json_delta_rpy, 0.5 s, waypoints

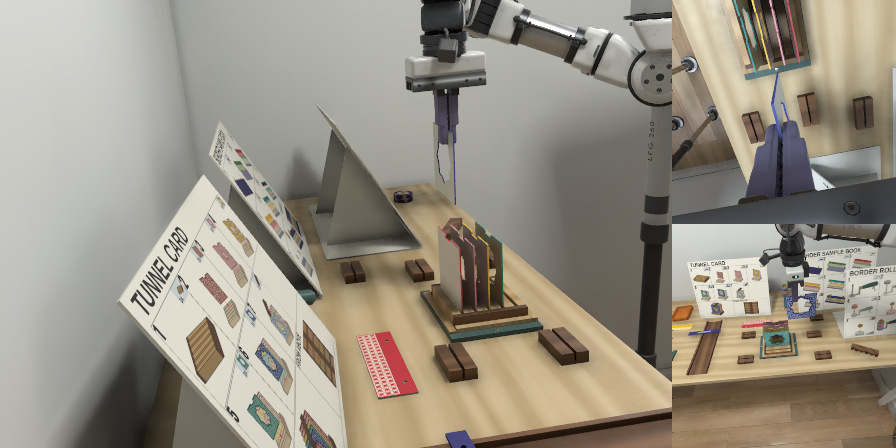R 698 124 1060, 0 -3 -100, 100 -8 1, 2. Base. Camera 1051 1068 1235, -17 -94 -29, -98 20 -9

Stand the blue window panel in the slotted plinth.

{"arm": {"position": {"x": -37.2, "y": 99.3, "z": -35.2}, "rotation": {"roll": -0.8, "pitch": 0.5, "yaw": 0.0}, "grip": 0.00}}
